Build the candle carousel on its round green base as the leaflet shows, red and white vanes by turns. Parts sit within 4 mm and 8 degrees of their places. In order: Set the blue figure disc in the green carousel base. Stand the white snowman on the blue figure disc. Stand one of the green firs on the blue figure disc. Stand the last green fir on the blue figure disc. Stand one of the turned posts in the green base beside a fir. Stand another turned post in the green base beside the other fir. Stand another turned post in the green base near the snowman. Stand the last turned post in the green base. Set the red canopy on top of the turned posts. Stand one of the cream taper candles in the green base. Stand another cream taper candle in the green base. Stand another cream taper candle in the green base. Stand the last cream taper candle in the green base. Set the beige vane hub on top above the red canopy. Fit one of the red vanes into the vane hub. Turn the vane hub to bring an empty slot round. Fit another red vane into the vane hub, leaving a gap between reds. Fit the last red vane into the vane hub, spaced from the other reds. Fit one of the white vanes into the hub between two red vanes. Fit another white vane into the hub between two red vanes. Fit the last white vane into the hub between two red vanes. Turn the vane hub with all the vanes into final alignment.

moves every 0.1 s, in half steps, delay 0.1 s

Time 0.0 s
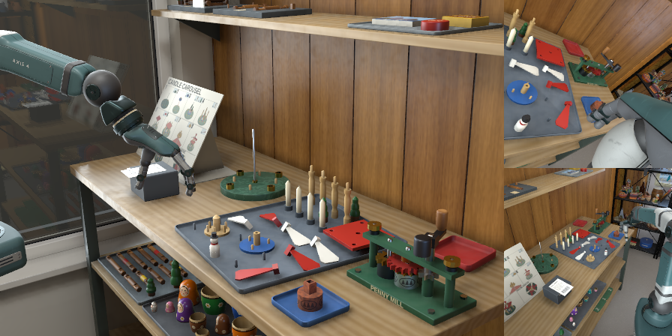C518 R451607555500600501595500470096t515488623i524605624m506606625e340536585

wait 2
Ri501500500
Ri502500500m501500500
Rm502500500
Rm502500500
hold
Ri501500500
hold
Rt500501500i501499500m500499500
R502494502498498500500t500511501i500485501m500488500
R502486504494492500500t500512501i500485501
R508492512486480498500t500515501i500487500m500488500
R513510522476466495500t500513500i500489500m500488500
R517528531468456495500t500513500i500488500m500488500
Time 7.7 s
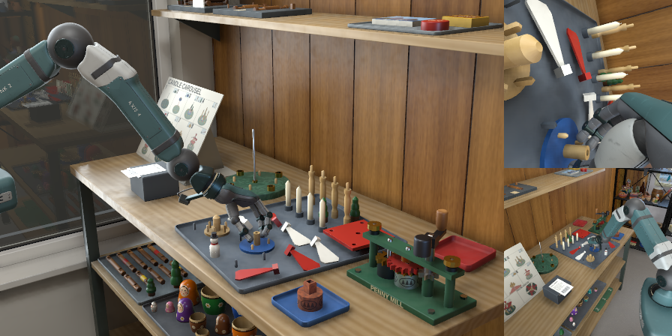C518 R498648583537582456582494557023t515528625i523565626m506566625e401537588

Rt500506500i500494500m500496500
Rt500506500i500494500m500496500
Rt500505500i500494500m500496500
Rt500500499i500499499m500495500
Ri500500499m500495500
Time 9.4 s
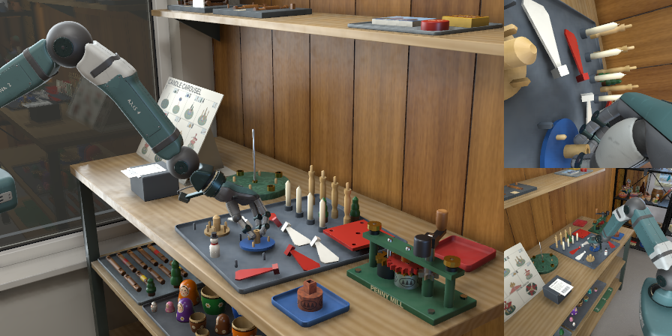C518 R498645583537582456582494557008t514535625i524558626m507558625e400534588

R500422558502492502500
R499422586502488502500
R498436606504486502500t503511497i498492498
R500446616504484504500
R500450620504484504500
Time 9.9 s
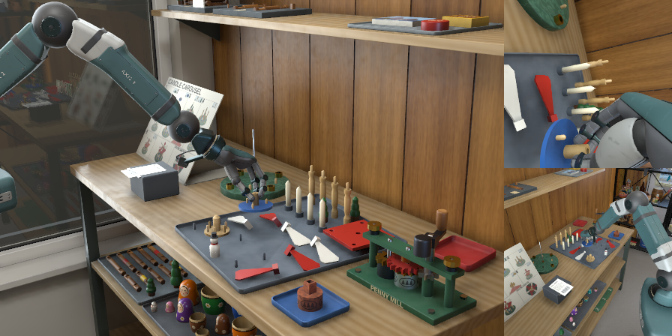C518 R498627605539584462575495566008t514535625i524559626m507558625e392525596

R500448620504484504500
R498450622504484504500
R500450622504484504500
R500452622504486504500
R498452620504486504500
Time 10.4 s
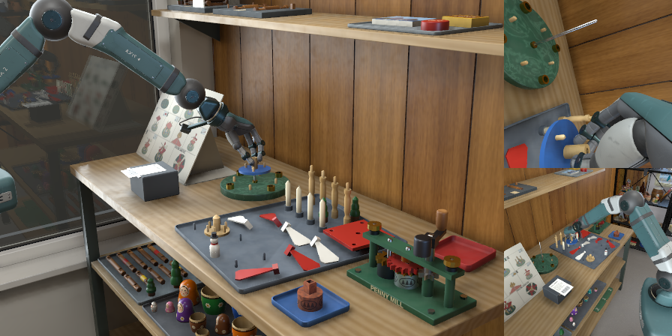C518 R498614636541586470565495576008t515535625i524558626m507558625e388523606

R498450622504486504500
R498450622504486504500
R500452622504486504500
R500452622504488504500
R498452618504488502500
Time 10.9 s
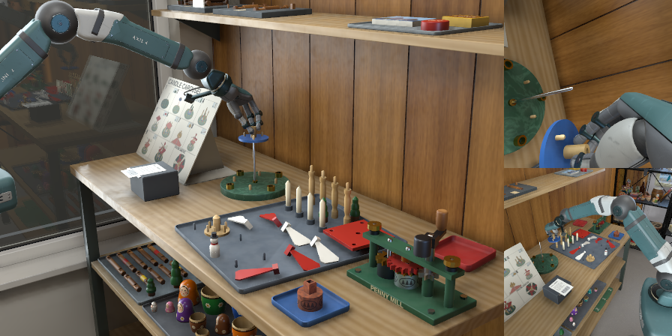C518 R498602667540589477556496583008t515535625i524558626m507558625e388527617

R496464604504490502500
R497482582502492502500t503513496i498491497
R500506548
R499522520
R498518504
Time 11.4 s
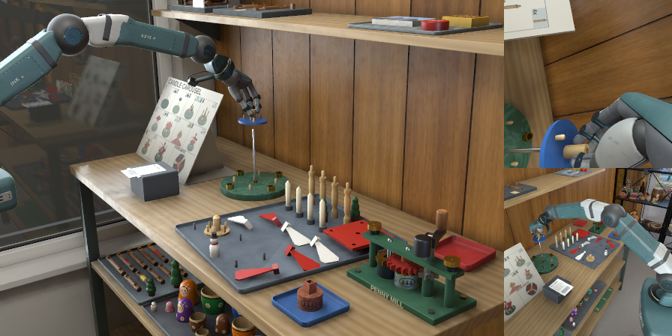C518 R498599685540590481551495586008t515535625i524559626m507558625e390535624

R498508502500500500500
hold
hold
R502506500504500494500
R502510500506500490500
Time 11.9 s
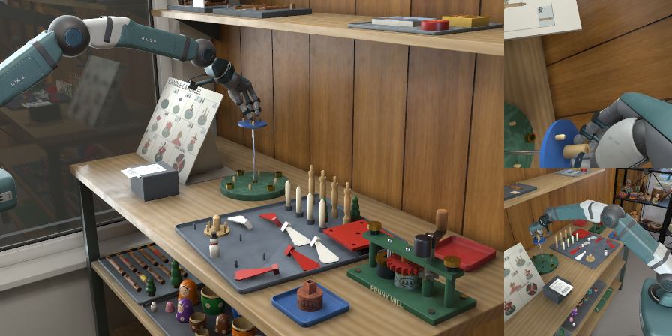C518 R498601685541589482551494586008t515535625i524559626m507558625e390535624

R500508498504500492500
hold
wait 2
R500500502
R500502500
R500506500
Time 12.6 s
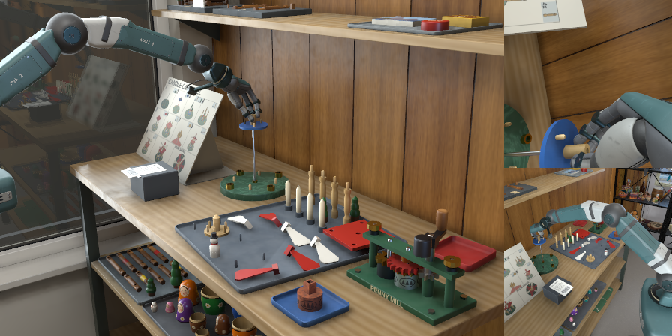C518 R498602685544588484551490586008t515535625i524559626m507558625e390534624

R500510500
R500512500
R500514500
R500510500
Rt504511497
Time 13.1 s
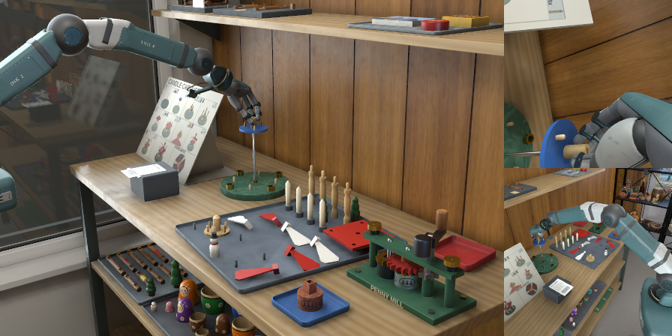C518 R498604685544588484551490586008t515535625i524558626m507558625e390534624

hold
hold
R500520500t503511497m499497499
R500542500
R500568500
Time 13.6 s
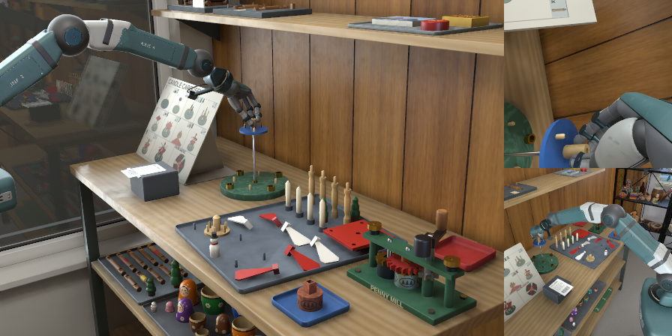C518 R498607685544588484551491586008t516535625i524559626m506557625e391536625

R500584500
R500594500
R500596500
R500594500
R500590500
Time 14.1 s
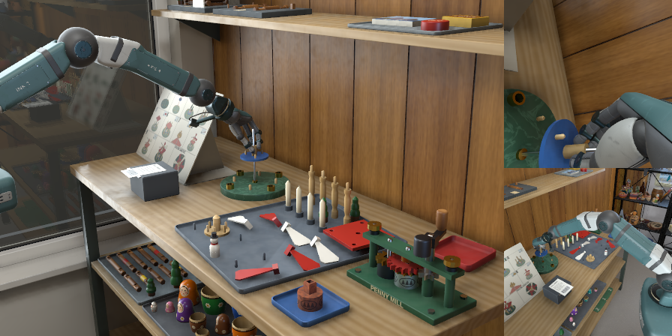C518 R498630685544588484551491586008t516535625i524559626m506557625e396546628

R500570500
R500546500
R500522500t501511497m500499500
hold
hold
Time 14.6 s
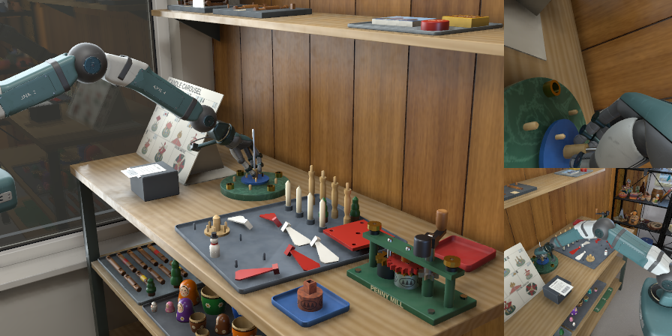C518 R498643685544588484551490586008t515535625i524559626m506557625e398552629

R500502500t502513496i498490496m500497498
Rt502510497i499492497
Rt501503499i500498499m500499499
R500500500t500499500i500501500m500501500
R500498500t500497500i500503500m500504501
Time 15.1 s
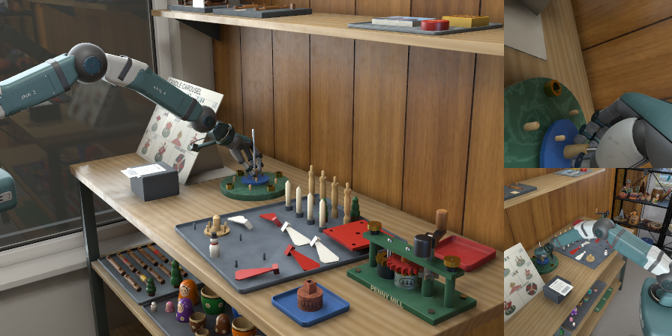C518 R498643685544588484551490586009t514535625i525559626m506558625e398552629

R498496502t500495500i500505500m500506501
R490488508500498500500t501492499i500508499m500509500
R477480515500496500500t501495500i499505500m500505500
R469468521500496500500i499502500m501502500
R465460517502496500500t500499500i499501500m501501500
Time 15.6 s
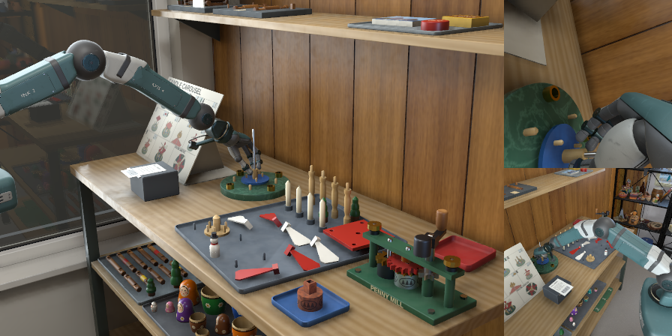C518 R495640687545588484549490587024t515527624i524566626m506566625e396548629

R464464495504502502500
R459474467506508504500
R450486432508516510500
R441494408512522512500
R444496392514528514500
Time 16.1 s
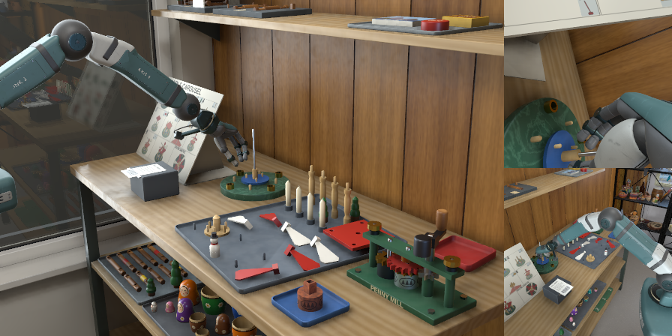C518 R484633679540591486555488582025t515527624i523567626m507567625e389532623

R454496382516532515500
R470498375516536515500
R482498371516540515500
R492498368516542515500
R501498366518544513500
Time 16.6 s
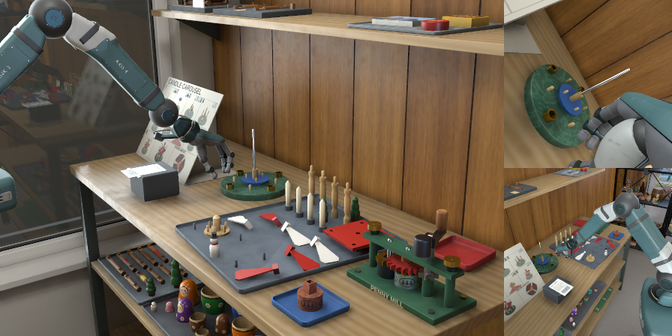C518 R474633649525596490579486559025t515527624i523567626m507567625e384520610

R505498366518544511500
R507498366516544511500
R505498366518546511500
R505496364518546509500
R505498364518546507500
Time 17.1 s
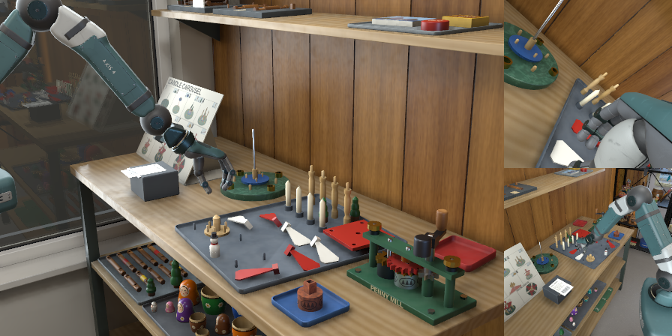C518 R474632616513599499597487521025t515527624i523567626m507567625e383516596

R505498364518546507500
R503498364518546507500
R501498366518546505500
R500502376516542503500
R502510392514536502500
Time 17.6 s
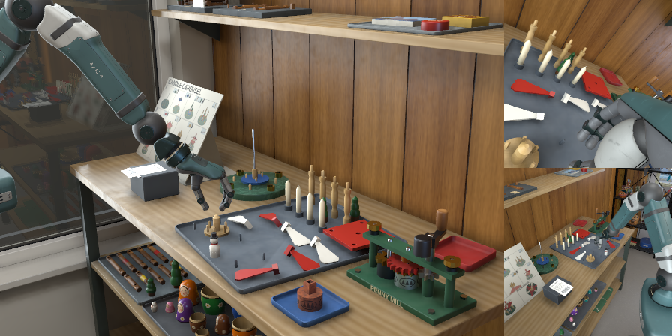C518 R474632584510599511597492478025t515527624i523567626m507567625e382516584

R500520430508524502500
R501524464504512500500
R498518488
hold
R498502498
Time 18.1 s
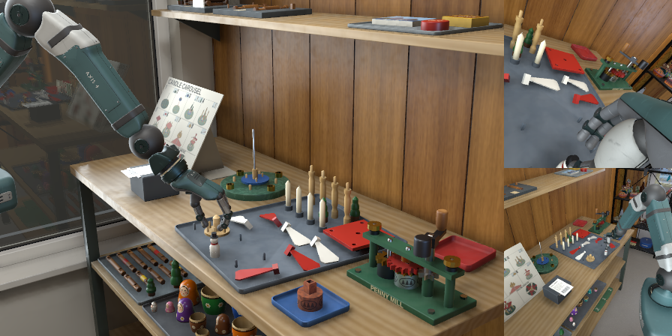C518 R474636572511598515593495463025t515527624i523567626m507567625e385518580

hold
R500502500
R500516498
R498532498
R500542498
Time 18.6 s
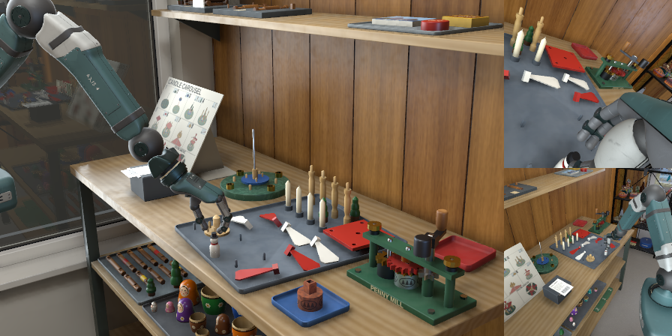C518 R474639571511598514593495463025t515527624i523567626m507567625e387520579

R500538500
R500524500
hold
hold
Rt500506500i500494500m500495500
hold
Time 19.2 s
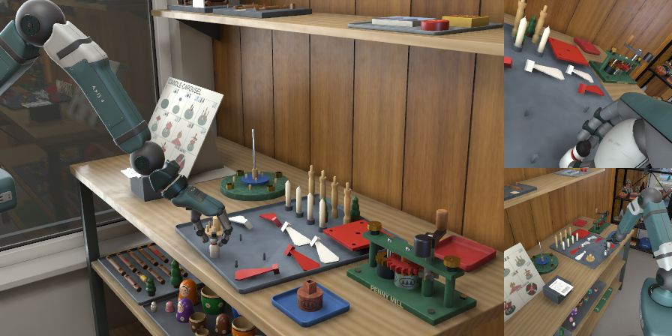C518 R474645571511598514593495463025t515527624i523567626m507567625e390523579

Ri500494500m500495500
Rt500505500i500494500m500495500
Rt500505500i500494500m500495500
Rt501500500i500499499m500495500
Rm500497500
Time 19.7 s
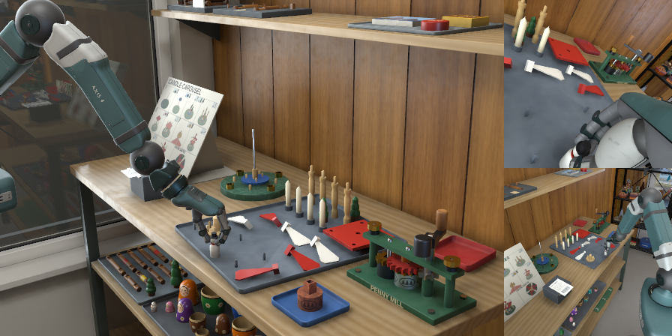C518 R474645571511598514593495463012t514533625i524560627m507559626e390523579

Rt501506498i499495498m500499499
Rt501512497i499493499m500498499
Rt500511497
Rm499498499
Ri499493498
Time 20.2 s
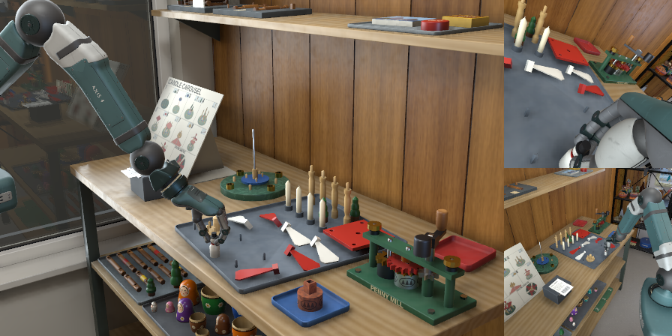C518 R474645571511598514593495463010t514534624i524559626m507558626e390523579

Rm500497498
hold
Rt502509498
R500498500
R500484500
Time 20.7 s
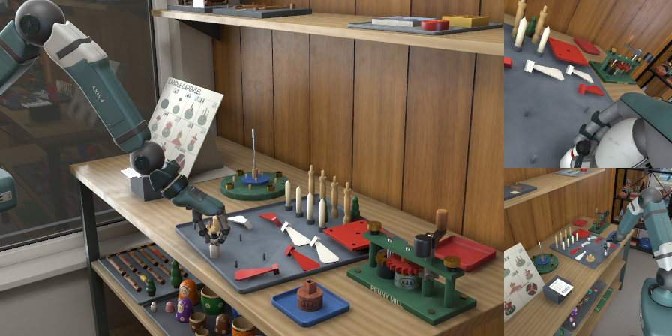C518 R474645571511598514593495463010t514534624i525559626m507558625e390523579

R502466506t502510497
R507448530500494500500i498493498
R514442559500488500500t502511497m499497499
R521456589498480500500i498492497
R526474611498476502500
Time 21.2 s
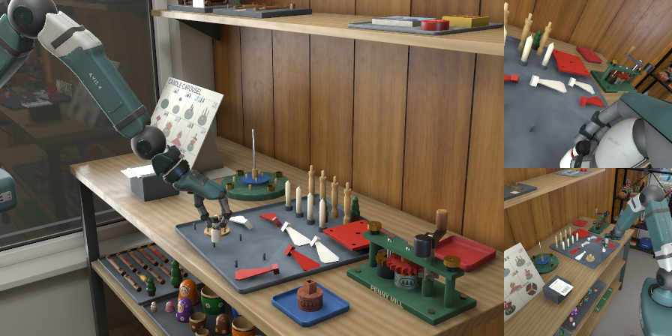C518 R476634579511598515595495469010t514534624i524559626m506558625e385518584

R532486625500476502500t502511497m500496499
R532492629500476500500m500496498
R530494629500476500500
R530494629500476500500
R532492627500478498500
